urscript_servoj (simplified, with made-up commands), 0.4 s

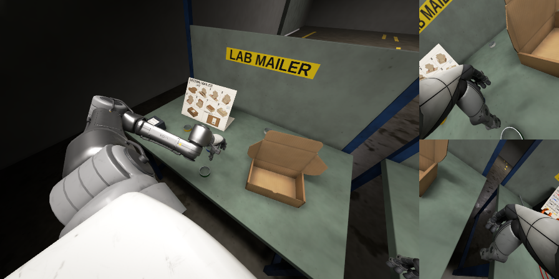R joints 16 77 -53 134 15 -62 81, 487 -349 978, 0 0 -100, 100 -9 0, 50, tips 13 18 134, 25 84 136, 7 84 135, -11 84 131. L joints 20 79 -58 134 15 -61 85, 483 349 978, -1 0 -100, -100 -9 1, 83, tips 10 -1 134, 25 -101 135, 7 -101 135, -12 -102 131. Torso joints 866. Base. Camera 111 55 1566, 51 48 -72, 69 -73 0
right: servoj([0.2758, 1.3404, -0.9231, 2.3321, 0.2691, -1.0872, 1.4207])
right: rq_move(133)
right: set_thumb([0.013, 0.018, 0.134])
right: set_index([0.025, 0.084, 0.136])
right: set_middle([0.007, 0.084, 0.135])
right: set_ring([-0.011, 0.084, 0.131])
left: servoj([0.3436, 1.3826, -1.0197, 2.3394, 0.2604, -1.0707, 1.4776])
left: rq_move(50)
left: set_thumb([0.010, -0.001, 0.134])
left: set_index([0.025, -0.101, 0.135])
left: set_middle([0.007, -0.101, 0.135])
left: set_ring([-0.012, -0.102, 0.131])
set_torso([0.866])
set_base([0.000, 0.000, 0.0000])

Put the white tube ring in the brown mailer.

right: servoj([0.2772, 1.3393, -0.9238, 2.3300, 0.2702, -1.0873, 1.4194])
right: rq_move(131)
right: set_index([0.025, 0.083, 0.135])
left: servoj([0.3454, 1.3810, -1.0201, 2.3384, 0.2618, -1.0716, 1.4766])
left: rq_move(51)
left: set_index([0.025, -0.102, 0.135])
left: set_middle([0.006, -0.101, 0.136])
set_base([0.002, 0.102, -0.2445])
